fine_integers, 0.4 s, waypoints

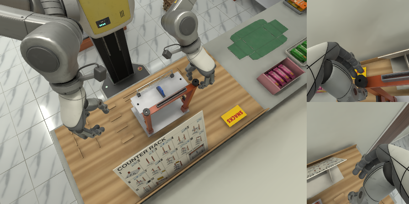R 632 -253 1244, 2 33 -94, 53 -81 -27, 37, tips 14 24 134, 26 77 136, 7 78 135, -11 43 71. L 645 114 1134, 0 -1 -100, -92 -39 0, 32, tips 15 -27 134, 26 -75 136, 7 -75 135, -11 -43 71. Base. Camera 832 -191 1701, -33 19 -92, 54 84 -2
63199,-25257,124429,-27135,-7707,-1616,3734,1417,2365,13386,2579,7686,13559,672,7752,13543,-1073,4350,7122,64530,11449,113385,26180,-17241,113,3242,1462,-2653,13406,2616,-7543,13577,683,-7487,13537,-1072,-4331,7137,0,0,0

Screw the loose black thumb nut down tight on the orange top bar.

63261,-25296,124389,-27128,-7707,-1617,3730,1402,2373,13385,2584,7702,13523,660,7681,13507,-1077,4303,7078,64562,11375,113292,30967,-5125,-40,3225,1450,-2680,13401,2516,-7443,13577,683,-7491,13533,-1077,-4388,7130,0,-9,-3
